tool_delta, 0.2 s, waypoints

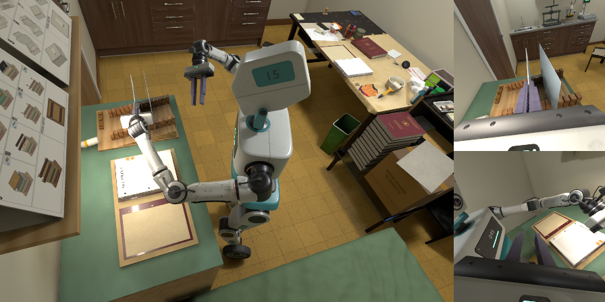R -39 764 812, 2 44 -90, -86 46 21, 30. L -339 911 881, -28 42 86, 95 0 31, 2. Base. Camera 1151, 9 80 59, 99 -12 0

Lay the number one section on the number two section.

R500501501 L525500489501499500499 B500500500
